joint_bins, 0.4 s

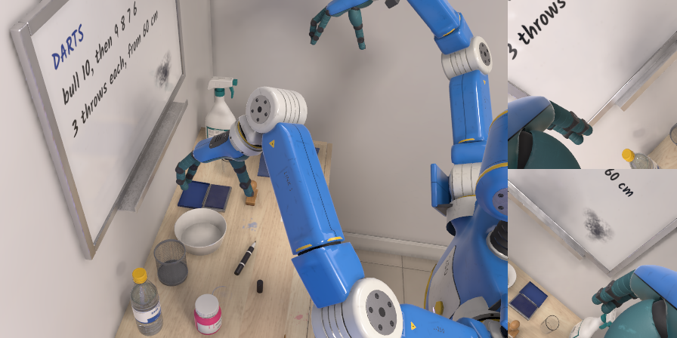R joints 153 98 -105 82 107 -99 14, 444 -424 544, 0 0 -100, 100 0 0, 96, tips 15 -12 123, 21 106 124, 4 106 125. L joints 119 49 -66 72 87 -97 48, 604 83 496, 0 0 -100, -100 0 0, 96, tips 15 12 123, 21 -106 124, 4 -106 125. Torso joints 528. Base. Camera 397 727 1149, 16 -72 -67, -97 -23 2

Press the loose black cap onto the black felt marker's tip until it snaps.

130 123 129 132 129 127 135 255 128 128 128 128 128 128 128 128 128 125 136 130 133 130 129 126 255 128 128 128 128 128 128 128 128 128 128 130 85 128
